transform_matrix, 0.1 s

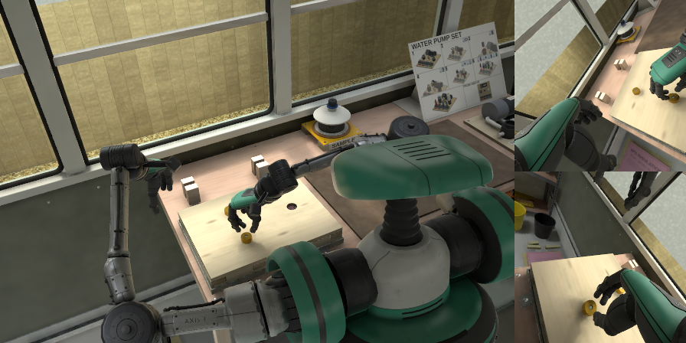R 421 203 96, 0 0 -100, 75 66 0, 17, tips 9 30 123, 23 65 126, 6 59 122, -10 43 56, -22 42 51. L 470 391 229, 0 0 -100, -87 49 -1, 70, tips 15 -4 124, 21 -89 126, 4 -90 125, -13 -90 122, -28 -92 108. Base. Camera -434 434 950, 76 -24 -60, -34 -94 -6
right matrix: -0.660 0.751 0.003 0.421 0.751 0.660 0.002 0.203 0.000 0.004 -1.000 0.096; gripper: 0.017; thumb: 0.009 0.030 0.123; index: 0.023 0.065 0.126; middle: 0.006 0.059 0.122; ring: -0.010 0.043 0.056; little: -0.022 0.042 0.051
left matrix: -0.487 -0.874 0.005 0.470 -0.874 0.487 -0.002 0.391 0.000 -0.005 -1.000 0.229; gripper: 0.070; thumb: 0.015 -0.004 0.124; index: 0.021 -0.089 0.126; middle: 0.004 -0.090 0.125; ring: -0.013 -0.090 0.122; little: -0.028 -0.092 0.108
base: 0.000 0.000 0.000

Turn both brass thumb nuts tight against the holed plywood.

right matrix: -0.660 0.751 -0.001 0.409 0.751 0.660 -0.004 0.188 -0.002 -0.004 -1.000 0.117; gripper: 0.042; thumb: 0.014 0.016 0.124; index: 0.024 0.079 0.126; middle: 0.006 0.077 0.125; ring: -0.010 0.040 0.061; little: -0.021 0.039 0.055
left matrix: -0.487 -0.874 0.004 0.471 -0.874 0.487 -0.002 0.391 0.000 -0.004 -1.000 0.229; gripper: 0.071; middle: 0.004 -0.090 0.126
